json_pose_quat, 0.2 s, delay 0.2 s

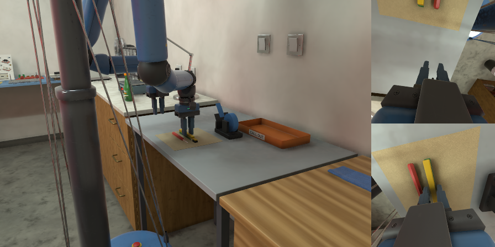R 311 19 28, 0 0 -100, 100 -1 0, 21. L 259 219 82, 0 0 -100, -100 1 0, 24. Base. Camera -231 -1085 426, 42 86 -28, 90 -44 -2
{"right": {"position": [0.311, 0.019, 0.028], "rotation": [0.001, 0.711, 0.703, -0.001], "gripper": 0.021}, "left": {"position": [0.259, 0.219, 0.082], "rotation": [0.000, -0.703, 0.711, -0.001], "gripper": 0.024}, "base": [0.000, 0.000, 0.000]}

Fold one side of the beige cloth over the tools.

{"right": {"position": [0.311, 0.018, 0.044]}, "left": {"position": [0.253, 0.203, 0.077]}}
